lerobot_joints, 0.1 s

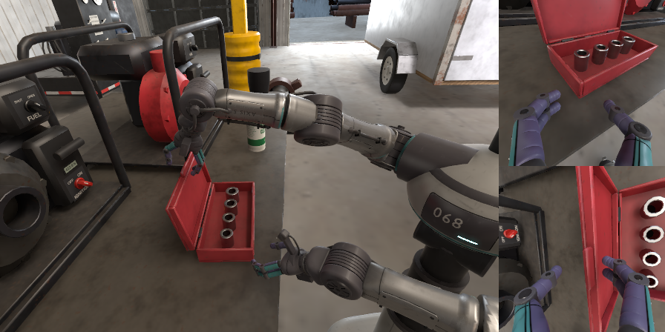R joints 121 8 -65 35 -140 77 2, 440 -426 174, 21 -38 -90, -71 57 -41, 44, tips 0 -28 96, 8 27 97, -8 28 97. L joints 86 -5 87 67 96 26 -101, 385 -209 41, 21 -85 -48, -97 -24 0, 47, tips 0 30 96, 8 -29 97, -8 -29 97. Torso joints 289. Camera 596 53 473, -48 -69 -54, -80 60 -5
{"right_j1.pos": 121.3, "right_j2.pos": 7.7, "right_j3.pos": -65.3, "right_j4.pos": 34.8, "right_j5.pos": -140.3, "right_j6.pos": 76.5, "right_j7.pos": 1.7, "right_grip.pos": 53, "right_thumb_x.pos": 0.0, "right_thumb_y.pos": -27.9, "right_thumb_z.pos": 96.2, "right_index_x.pos": 7.6, "right_index_y.pos": 27.2, "right_index_z.pos": 96.9, "right_middle_x.pos": -7.6, "right_middle_y.pos": 27.5, "right_middle_z.pos": 96.8, "left_j1.pos": 85.6, "left_j2.pos": -4.9, "left_j3.pos": 87.4, "left_j4.pos": 66.6, "left_j5.pos": 96.2, "left_j6.pos": 25.6, "left_j7.pos": -100.6, "left_grip.pos": 57, "left_thumb_x.pos": 0.0, "left_thumb_y.pos": 29.7, "left_thumb_z.pos": 95.9, "left_index_x.pos": 7.6, "left_index_y.pos": -28.6, "left_index_z.pos": 96.9, "left_middle_x.pos": -7.6, "left_middle_y.pos": -28.6, "left_middle_z.pos": 96.9, "t1.pos": 288.5}

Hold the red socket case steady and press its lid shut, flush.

{"right_j1.pos": 122.5, "right_j2.pos": 2.7, "right_j3.pos": -64.5, "right_j4.pos": 46.7, "right_j5.pos": -139.2, "right_j6.pos": 70.5, "right_j7.pos": -1.8, "right_grip.pos": 53, "right_thumb_x.pos": 0.0, "right_thumb_y.pos": -28.7, "right_thumb_z.pos": 96.1, "right_index_x.pos": 7.6, "right_index_y.pos": 27.4, "right_index_z.pos": 96.9, "right_middle_x.pos": -7.6, "right_middle_y.pos": 27.7, "right_middle_z.pos": 96.8, "left_j1.pos": 82.9, "left_j2.pos": -10.3, "left_j3.pos": 89.3, "left_j4.pos": 58.3, "left_j5.pos": 98.5, "left_j6.pos": 26.7, "left_j7.pos": -106.8, "left_grip.pos": 45, "left_thumb_x.pos": 0.0, "left_thumb_y.pos": 25.1, "left_thumb_z.pos": 95.9, "left_index_x.pos": 7.6, "left_index_y.pos": -24.3, "left_index_z.pos": 96.9, "left_middle_x.pos": -7.6, "left_middle_y.pos": -24.3, "left_middle_z.pos": 96.9, "t1.pos": 288.5}
